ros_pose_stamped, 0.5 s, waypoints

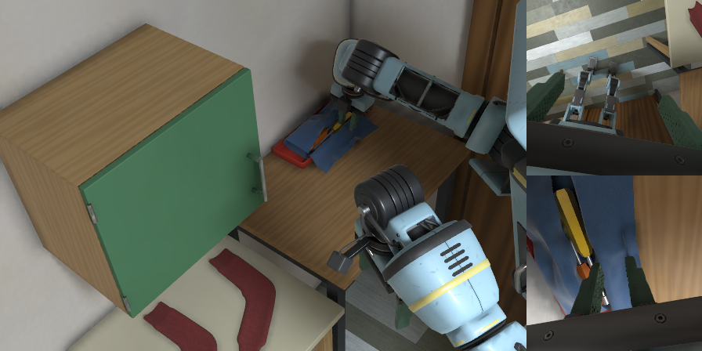R 135 -795 75, 7 -15 -99, -48 86 -16, 26. L 431 -31 414, -1 0 -100, 0 -100 0, 110. Base. Camera 747 514 1266, -19 -70 -69, -94 34 -8
right_pose: {position: {x: 0.1352, y: -0.7952, z: 0.0750}, orientation: {x: -0.252, y: 0.964, z: -0.080, w: 0.013}}
right_gripper: {position: 0.0263}
left_pose: {position: {x: 0.4306, y: -0.0308, z: 0.4136}, orientation: {x: 1.000, y: 0.001, z: -0.003, w: 0.001}}
left_gripper: {position: 0.1100}
base: {forward: 0.0000, left: 0.0000, turn_left: 0.000}

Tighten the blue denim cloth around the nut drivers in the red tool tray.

right_pose: {position: {x: 0.1312, y: -0.7834, z: 0.0513}, orientation: {x: -0.252, y: 0.962, z: -0.106, w: 0.020}}
base: {forward: -0.0002, left: 0.0001, turn_left: 0.000}
